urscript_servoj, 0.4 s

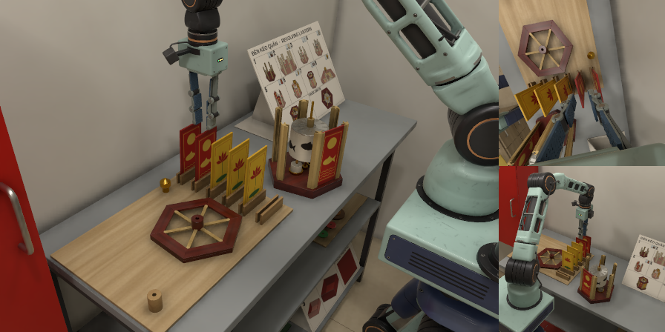R joints -24 40 -27 82 19 62 81, 596 62 1021, 0 0 -100, 100 5 0, 30. Torso joints 405. Base. Camera -48 745 1501, 50 -67 -55, -79 -61 4
servoj([-0.4136, 0.7055, -0.4697, 1.4255, 0.3363, 1.0882, 1.4063])
rq_move(200)
set_torso([0.405])
set_base([0.000, 0.000, 0.0000])

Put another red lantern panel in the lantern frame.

servoj([-0.4026, 0.7560, -0.4486, 1.4608, 0.3588, 1.0044, 1.3906])
